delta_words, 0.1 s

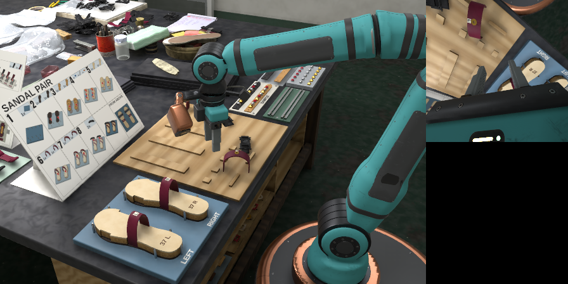R -9 657 991, 0 100 0, 35 0 -94, 46. Camera 805, -1 55 83, 100 1 0

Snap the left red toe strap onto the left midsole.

R right 44 down 14 away 38 cw 16
